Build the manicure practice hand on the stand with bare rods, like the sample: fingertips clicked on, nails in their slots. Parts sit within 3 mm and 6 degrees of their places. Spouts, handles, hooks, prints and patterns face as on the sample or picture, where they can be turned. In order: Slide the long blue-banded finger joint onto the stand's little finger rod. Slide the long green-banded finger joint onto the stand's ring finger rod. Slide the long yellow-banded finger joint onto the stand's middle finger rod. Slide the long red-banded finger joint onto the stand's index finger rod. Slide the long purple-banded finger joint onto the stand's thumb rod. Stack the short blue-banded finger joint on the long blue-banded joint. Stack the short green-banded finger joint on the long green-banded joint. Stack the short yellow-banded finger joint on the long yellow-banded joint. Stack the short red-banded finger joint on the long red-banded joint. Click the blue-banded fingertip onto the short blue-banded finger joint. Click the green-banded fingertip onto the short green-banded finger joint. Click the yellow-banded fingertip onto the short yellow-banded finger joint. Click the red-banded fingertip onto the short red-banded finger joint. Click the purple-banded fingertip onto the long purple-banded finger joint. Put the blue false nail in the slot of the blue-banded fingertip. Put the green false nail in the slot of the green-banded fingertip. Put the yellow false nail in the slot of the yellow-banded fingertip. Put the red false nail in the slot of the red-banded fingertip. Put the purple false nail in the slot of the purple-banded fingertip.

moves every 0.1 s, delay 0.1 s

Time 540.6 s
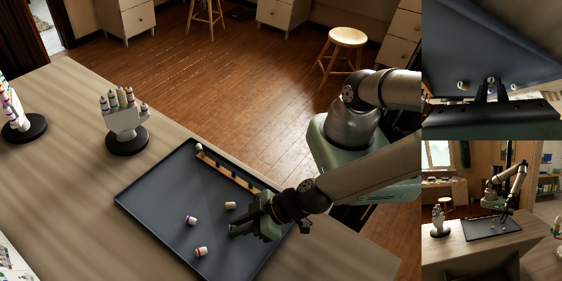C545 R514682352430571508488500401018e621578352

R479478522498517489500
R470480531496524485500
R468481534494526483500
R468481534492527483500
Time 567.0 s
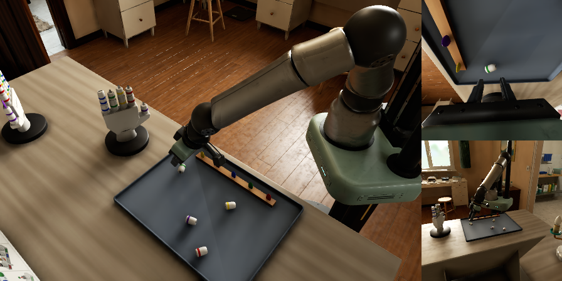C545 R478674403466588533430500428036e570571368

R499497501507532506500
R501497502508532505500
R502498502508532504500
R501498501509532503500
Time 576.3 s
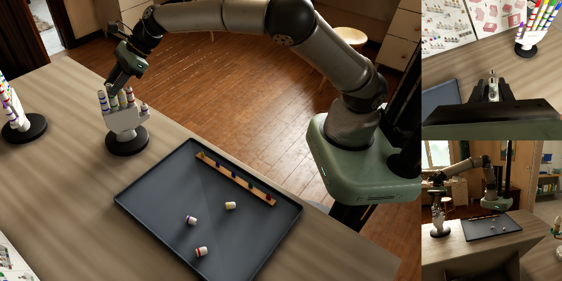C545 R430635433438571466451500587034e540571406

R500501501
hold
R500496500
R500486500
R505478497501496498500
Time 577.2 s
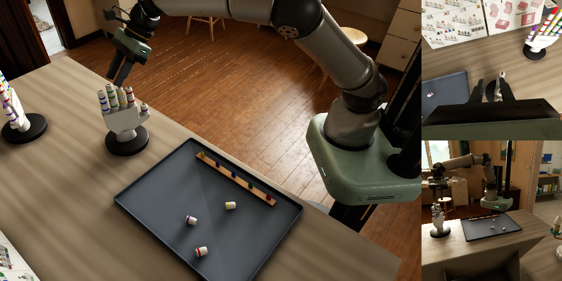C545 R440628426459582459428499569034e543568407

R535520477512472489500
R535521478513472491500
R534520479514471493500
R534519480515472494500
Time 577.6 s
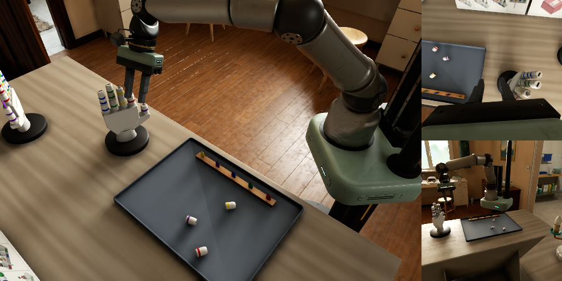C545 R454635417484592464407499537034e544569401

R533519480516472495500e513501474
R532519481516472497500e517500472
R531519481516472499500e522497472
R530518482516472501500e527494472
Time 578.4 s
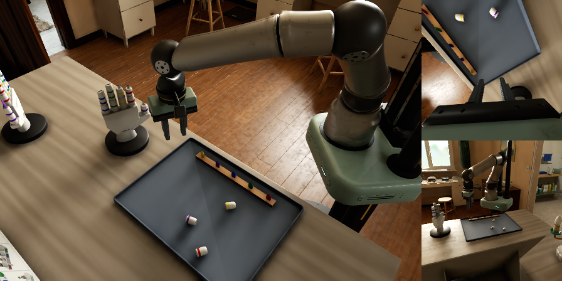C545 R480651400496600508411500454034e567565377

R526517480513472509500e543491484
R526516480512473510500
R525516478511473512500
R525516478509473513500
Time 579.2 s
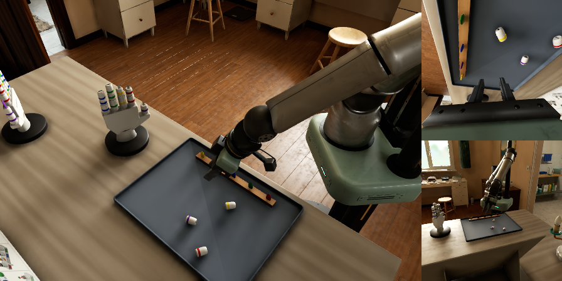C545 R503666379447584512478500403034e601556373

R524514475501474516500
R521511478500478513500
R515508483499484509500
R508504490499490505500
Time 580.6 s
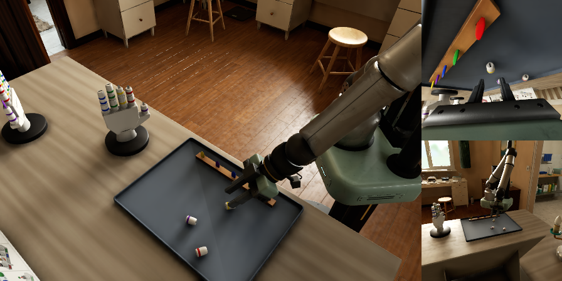C545 R512679369430571491513500401034e597560369

R500515501
R500507500
hold
hold
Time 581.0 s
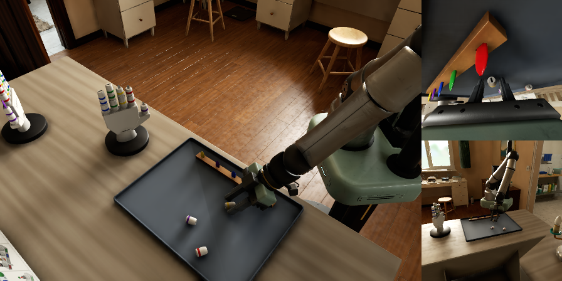C545 R512685369430571491513500401034e594563366

hold
hold
R500500500500500500466
hold
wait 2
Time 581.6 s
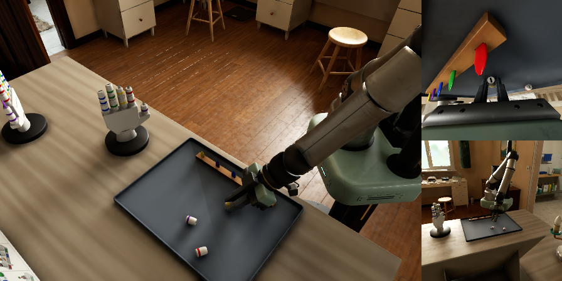C545 R512685369430571491513500401018e594563366

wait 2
R500494501500501500500
R499485501500502499500
R493479508500508496500
R484477518501518491500
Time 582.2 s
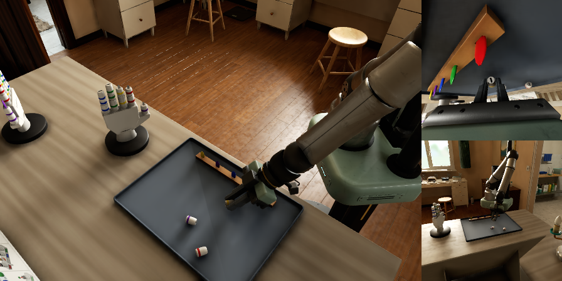C545 R512681370431572493510500401018e597559370

R479478524500526487500
R478480525498529485500
R478482525496529485500
R478483525495529485500
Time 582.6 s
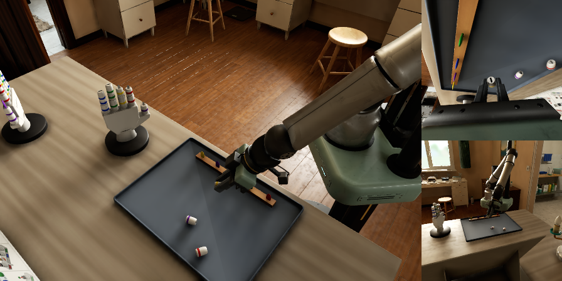C545 R503671380448584515472499404018e598560369

R479482524494529486500e472508497
R479482523492529487500
R479482523490529488500
R478482522489529489500
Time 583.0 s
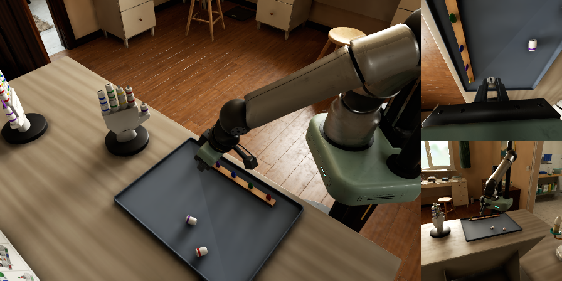C545 R492662392479595521428499430018e584563370

R478481520488529490500
R477481520487529492500
R476481519486529493500
R476481518485529495500
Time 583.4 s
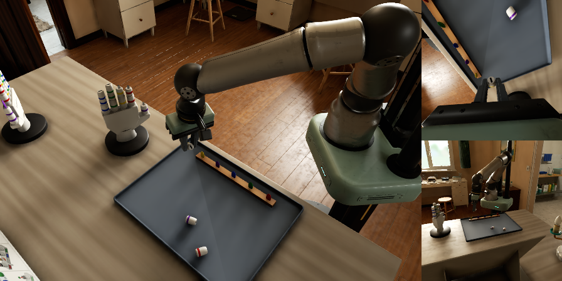C545 R483654400496600509407500463018e566565377

R475481518485529497500e469505521
R474480519485529499500e472505521
R472480519485529501500
R472479519484529502500
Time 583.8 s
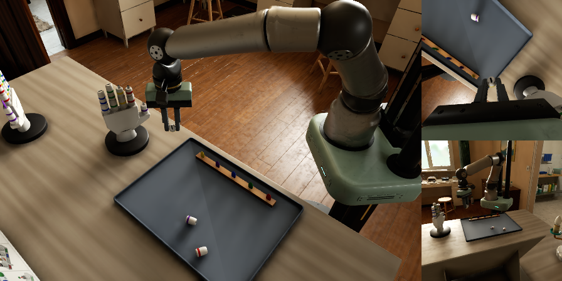C545 R472646409499599486400500508018e554567387

R472479519485529504500
R471479519486529506500
R470480519486529508500
R469481521487529509500e495498512
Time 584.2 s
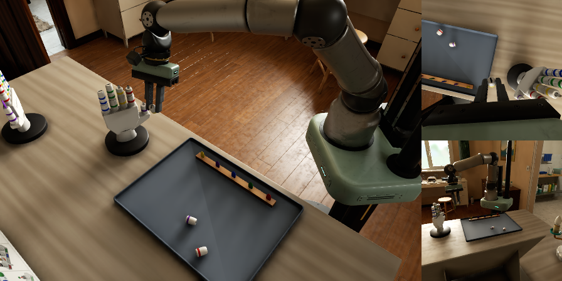C545 R459636417481593468414500551018e550566397

R469483522488529510500e497499507
R468487522490529511500
R469490524491529513500
R470493524493528514500
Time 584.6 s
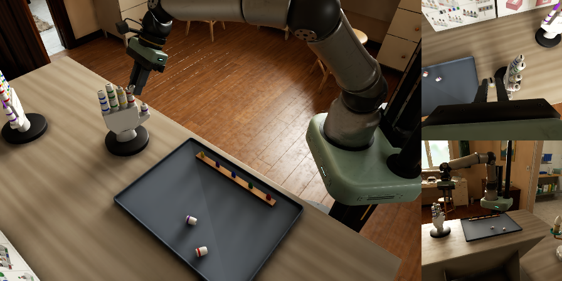C545 R446629427453582468444500583018e549565399

R475496521495524512500
R482499515497517508500e499504493
R490500508499510505500
R496500503
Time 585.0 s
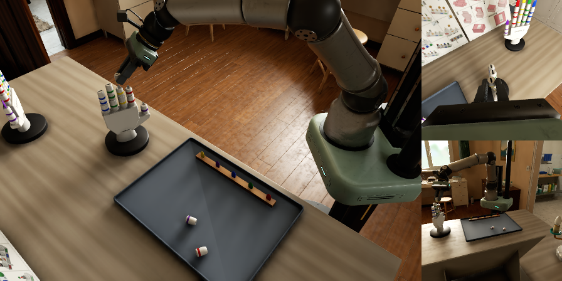C545 R436628436432571481474500596018e549566397

R499500501500501501500
hold
hold
hold
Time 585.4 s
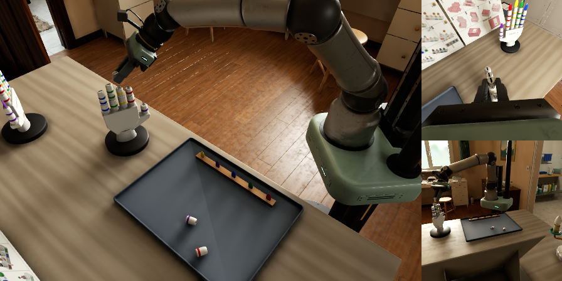C545 R435628436431570482475500597018e549566397

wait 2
R500504499500501500500
R501509499500502500500
R500509500
R500505500
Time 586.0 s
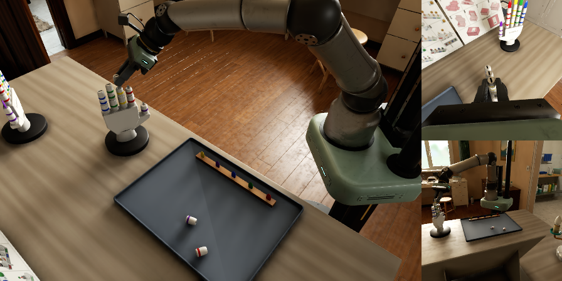C545 R436631436431570483476500597018e549567397

R500504500
R500504500
hold
hold
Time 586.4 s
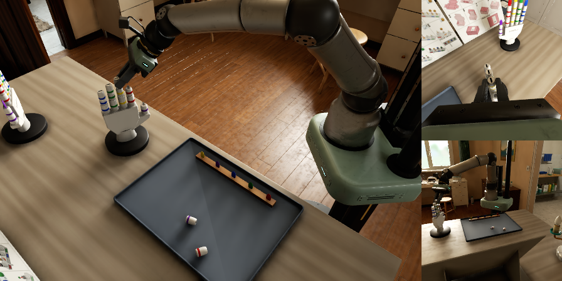C545 R436632436431570483476500597018e548567397

hold
R500503500
R500507500
R499509499
R498510499
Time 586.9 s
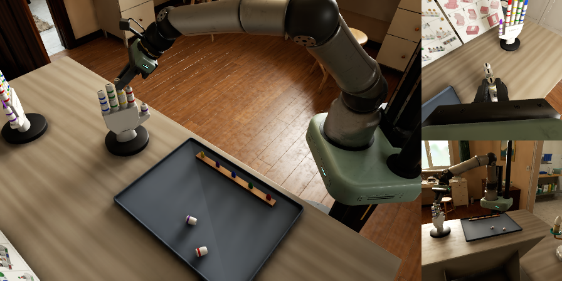C545 R436633436430569483477500597018e548567397

R497514499
R497517498
R496517498
hold
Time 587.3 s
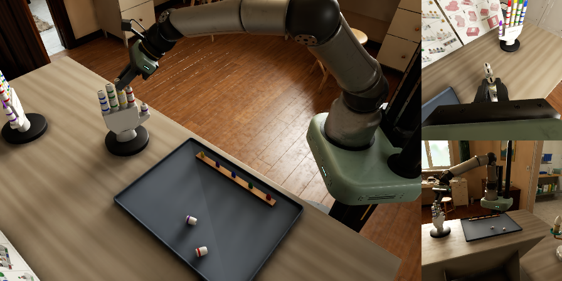C545 R436633436429568483477500597018e548567397

hold
R498509499e496507495
R500503499
R500500499501500497500
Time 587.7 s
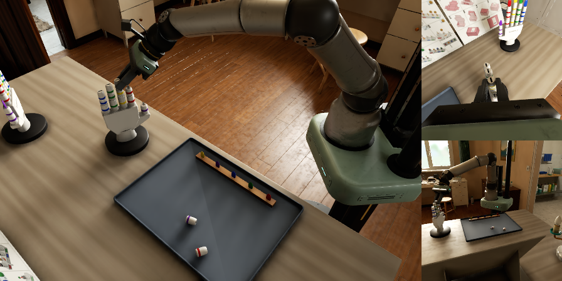C545 R436633436430569483477500597018e548568396

R500498499
hold
hold
hold
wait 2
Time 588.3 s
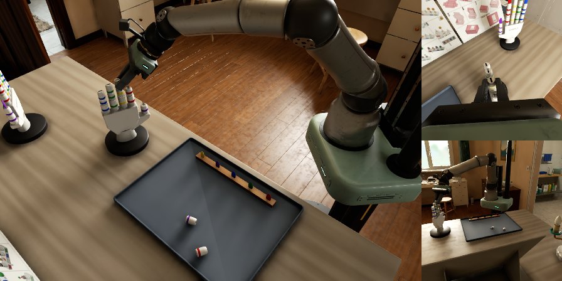C545 R436633436431571483477500597018e548568396

R500498499500500500516
hold
hold
hold
hold
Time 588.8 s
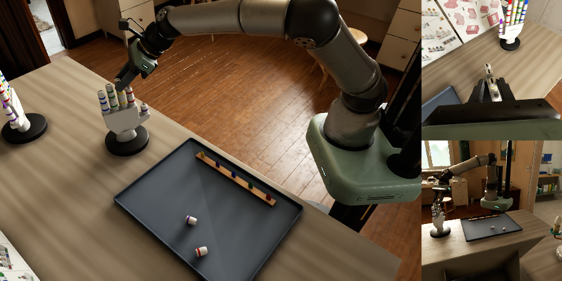C545 R436633436431571483477500597034e548568396

hold
R500495500
R500486500
R503476496500496499500
R507468488501490497500
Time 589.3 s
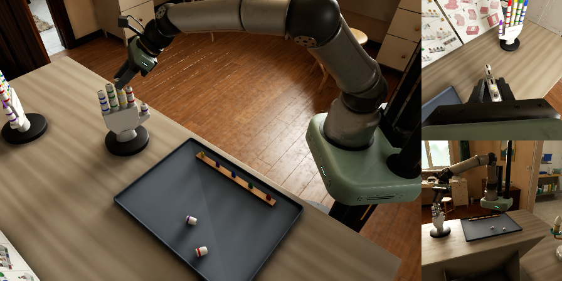C545 R436629436431571483476500597034e550566397

R513473479503483494500
R519488470504476492500e502496504
R522502466505471491500e497501502
R523510465506470491500
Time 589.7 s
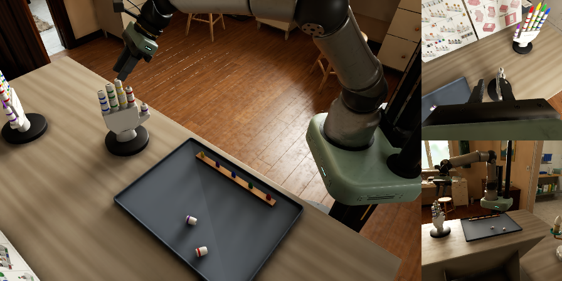C545 R442620425446578468448499586034e551563399

R523515466507470491500
R523519467508470492500
R523521468509470493500
R524521468510469495500
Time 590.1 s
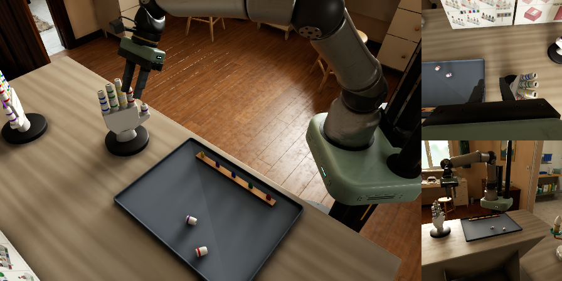C545 R453628408477589459413500549034e550565397

R523520469510470496500e500509484
R522520469511470497500e501510480
R521521469511470498500
R521520471511470500500
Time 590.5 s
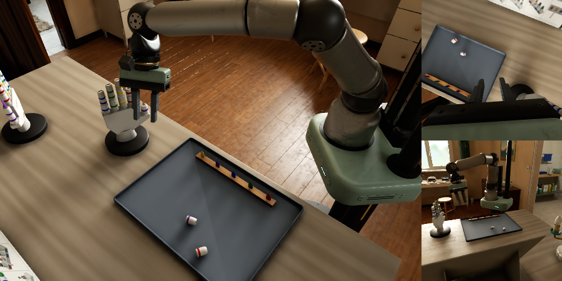C545 R462636396496595468400499510034e551569389

R520520471511471501500
R520520471511471502500
R519520471510470503500e517504476
R518519471510470505500
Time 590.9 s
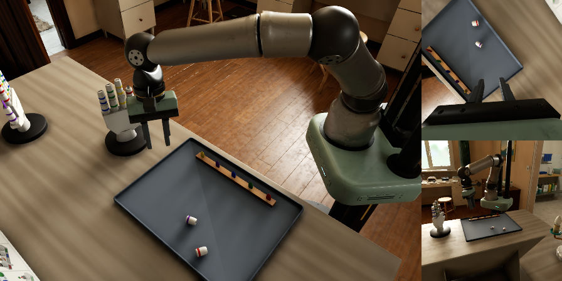C545 R472646381506599487409500459034e556570380

R518519471510471506500
R518519471509471507500
R517519470508470508500
R516519469507470508500
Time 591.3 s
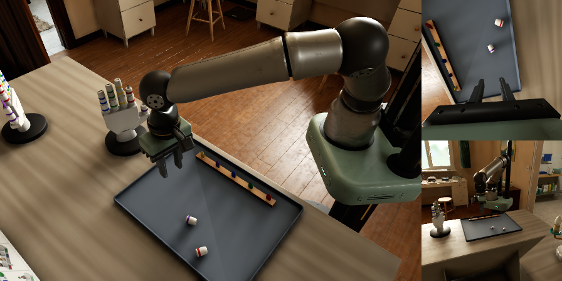C545 R479655368498600502437500423034e567570371

R516519469505471509500
R515518469504471510500e526497489
R515518468503470511500
R516519466502470511500
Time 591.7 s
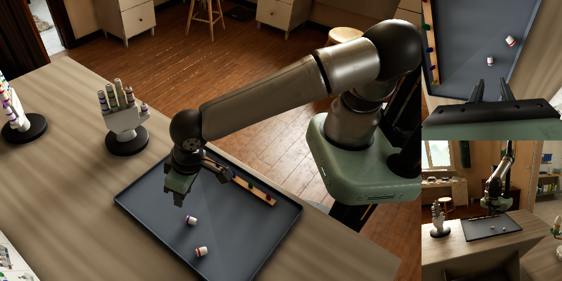C545 R485662356483598505472500404034e578568366

R516518467501471511500
R515517467500472510500
R513514472499476509500
R509510480498483506500
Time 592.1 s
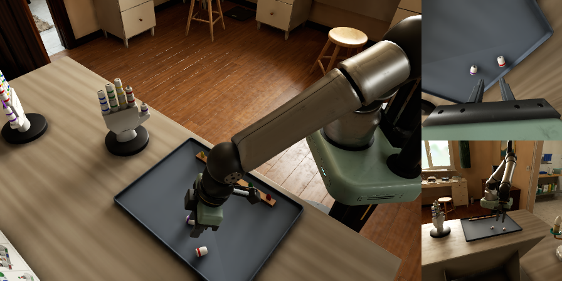C545 R492670341468594495516500401034e583565367

R505506489499491503500
R502502496
R501500499500499501500
hold
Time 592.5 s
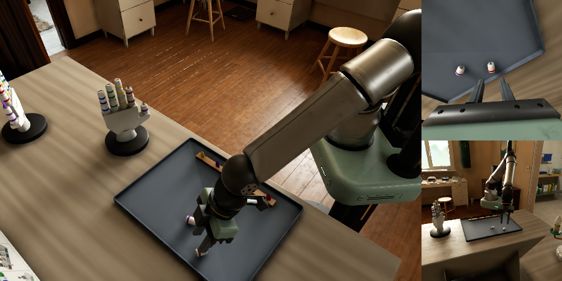C545 R494672337464593490528500404034e583564368

hold
hold
R500507500499499499500
R500516500
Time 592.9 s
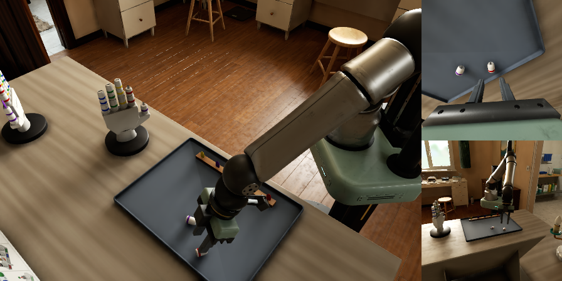C545 R494673337464593489529500404034e582564368

R500523500500499500500
R501526500
R500522500
R499515500
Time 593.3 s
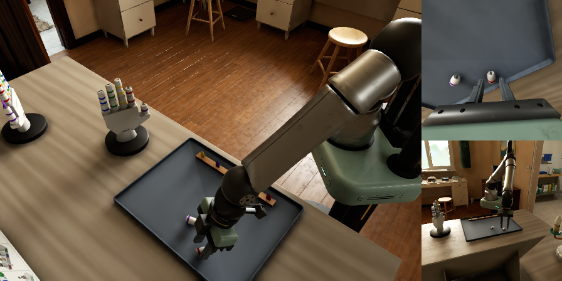C545 R493684337464593489530500404034e578568366

R500507500
hold
hold
hold
hold
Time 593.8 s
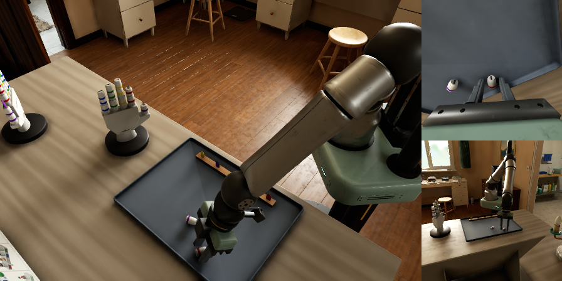C545 R493685337464593489530500405034e577569366

R500500500500500500466
hold
hold
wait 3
R500494501
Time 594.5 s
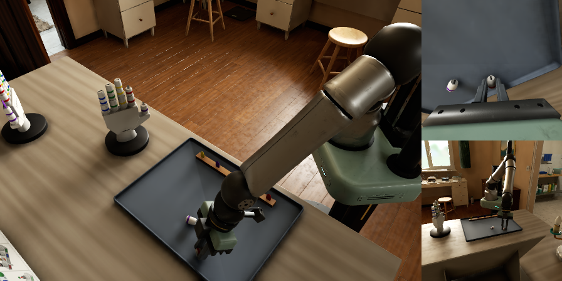C545 R493685337464593489530500405018e577569366

R499485503500501499500e509496501
R496479511501508495500e510497498
R491478524502520490500e504502496
R487481534502527486500
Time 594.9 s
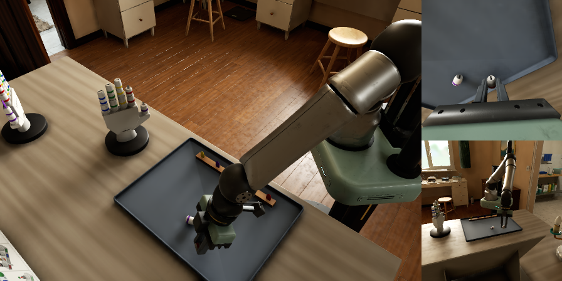C545 R492678340468595493521499402018e579568366

R487483537501529485500
R486484537500530485500
R487484535498530484500
R486484534495530485500
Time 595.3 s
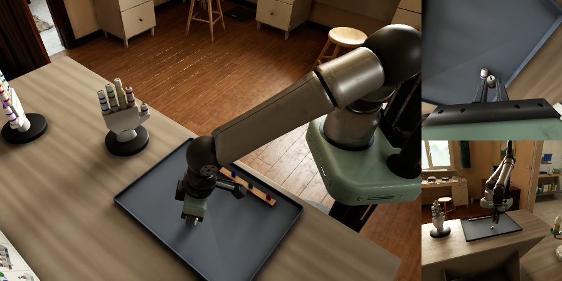C545 R487671357490599502476500403018e570571368

R486484534493530486500
R486483533492530486500e470504518
R485483532491529487500
R485483531489529489500
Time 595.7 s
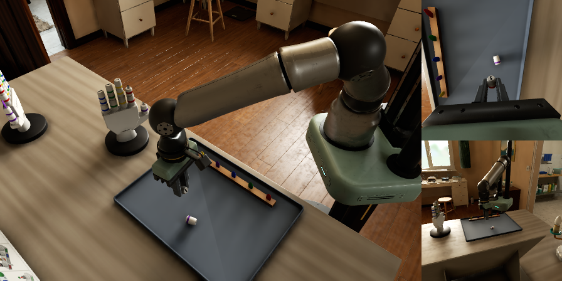C545 R480662373512599489431500428018e557572376

R484483531488530491500
R483483530487530492500
R482482530486530493500
R481482531485530495500e486496527
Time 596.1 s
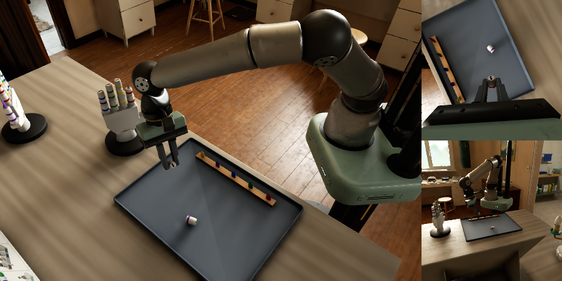C545 R474656385514593466408500461018e548571390

R480482531485529497500
R479481531485529499500
R479481532484530500500
R478481532484530502500
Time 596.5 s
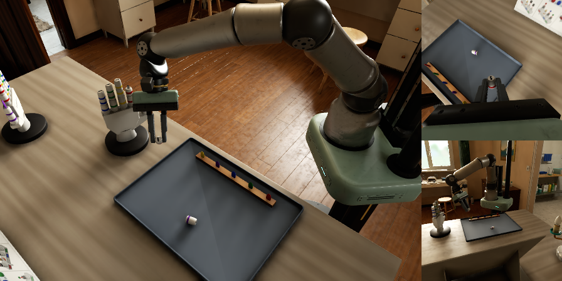C545 R464646401493580440401500512018e545567402

R477481533485530504500e503490519
R477481535486530506500e506490515
R477481535487530507500e508489514
R476480536487530508500e509488512
